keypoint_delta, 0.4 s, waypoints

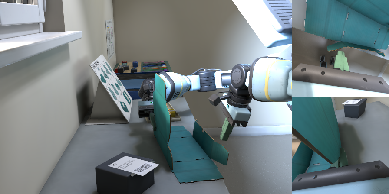R 23 408 1227, 12 49 -86, -99 0 -14, 2. L 228 376 1017, -24 94 26, -12 -29 95, 0. Base. Camera 1282, -1 23 97, 100 4 0

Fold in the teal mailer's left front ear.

R500502500494500499503500501 L485556469499497509501501501 B500500500
